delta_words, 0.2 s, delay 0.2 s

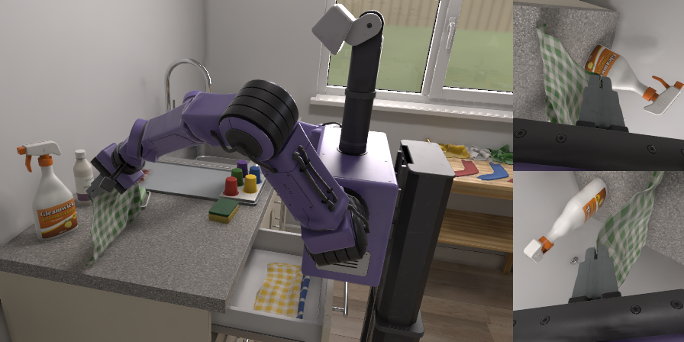R -304 436 1040, -72 59 -37, 68 72 -16, 2. L -350 435 835, -68 69 26, -68 -72 16, 2. Base. Camera 1555, 2 41 91, 100 -4 0

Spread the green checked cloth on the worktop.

R right 35 down 29 near 8 cw 1 open 1 L right 35 down 29 near 8 tipaway 0 close 2 B500500500
